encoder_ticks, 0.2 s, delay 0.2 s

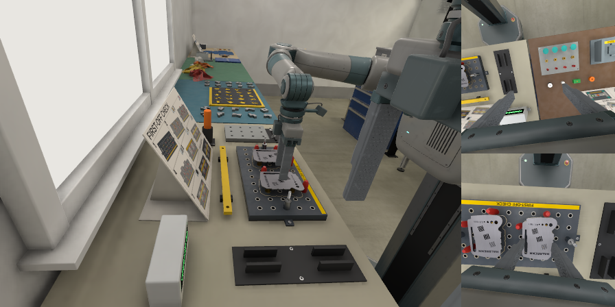R joints 95 25 -95 114 -88 85 -85, 516 -53 75, 0 0 -100, 10 99 0, 71. L joints 123 58 -101 92 108 -107 35, 570 431 313, 0 0 -100, 0 100 0, 128. Torso joints 687. Base. Camera 746 581 485, -9 -87 -49, -100 7 6
3124,2329,965,3343,1051,3017,1076,71,3451,2709,901,3094,3278,832,2445,128,687,0,0,2048

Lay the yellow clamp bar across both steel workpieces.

3151,2337,982,3309,1086,3037,1250,46,3451,2709,901,3093,3278,832,2445,128,687,0,0,2048
